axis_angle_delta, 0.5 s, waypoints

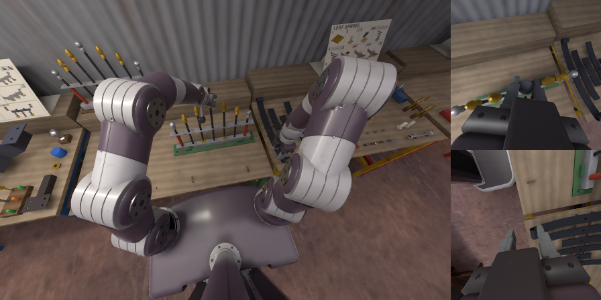R 288 -322 275, -1 0 -100, 100 -2 -1, 46. L 566 -49 382, 59 -27 -76, -43 -90 -1, 28. Base. Camera 5 -14 908, 48 -9 -87, -19 -98 0

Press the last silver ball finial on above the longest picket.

right position: 0.0 0.0 0.0; rotation: -0.49 0.87 0.09 0.1
left position: -0.1 0.1 -0.1; rotation: 0.61 0.79 0.00 1.2; gripper: 4.5
base: 0.0 0.0 0.0
